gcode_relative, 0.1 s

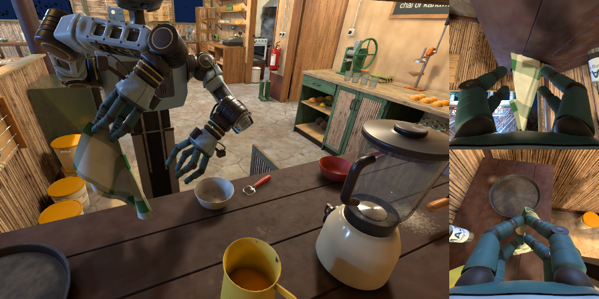R 543 -120 1192, 12 -70 -71, -99 -17 0, 0, tips 19 -6 132, 19 9 132, -19 6 132, -19 -8 132. L 517 28 1035, 13 -75 -65, 98 18 0, 51, tips 18 34 131, 19 -34 131, -19 -34 131, -19 34 131. Camera 1038 -49 1400, -80 33 -50, 37 93 2

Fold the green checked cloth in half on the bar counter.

G4 P0
